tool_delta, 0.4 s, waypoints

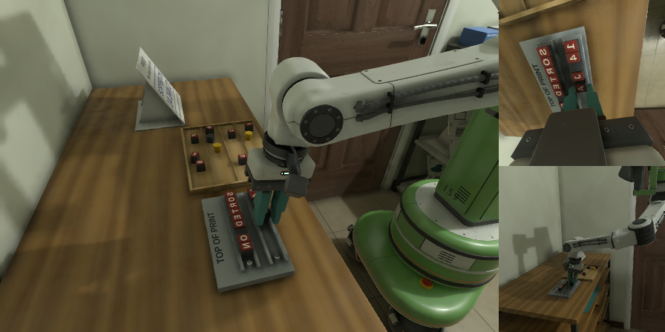R 32 366 359, -16 99 -4, 95 16 25, 19. Base. Camera 412, 0 59 81, 100 0 0

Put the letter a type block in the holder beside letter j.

R503499506487500501494
